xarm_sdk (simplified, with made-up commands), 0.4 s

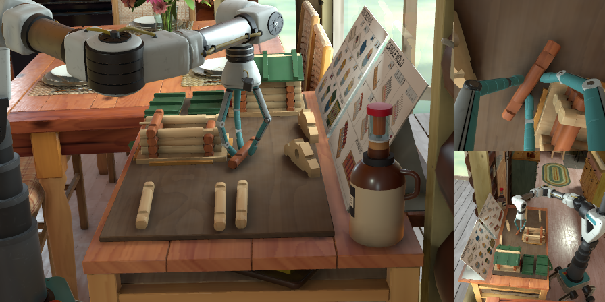R 504 -384 36, 0 0 -100, -74 67 0, 31, tips 0 -16 201, 21 14 199, -22 13 199. Base. Camera -116 -1828 620, 35 87 -35, 92 -39 -4
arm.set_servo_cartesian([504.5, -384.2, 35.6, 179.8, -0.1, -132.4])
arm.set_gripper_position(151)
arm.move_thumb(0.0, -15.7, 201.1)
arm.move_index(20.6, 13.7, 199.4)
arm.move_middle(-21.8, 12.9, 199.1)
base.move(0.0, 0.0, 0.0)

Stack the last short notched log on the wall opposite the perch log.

arm.set_servo_cartesian([497.0, -368.1, 102.0, 180.2, -0.4, -129.3])
arm.set_gripper_position(79)
arm.move_thumb(0.0, -6.5, 198.5)
arm.move_index(19.3, 6.4, 198.4)
arm.move_middle(-22.0, 7.1, 198.4)
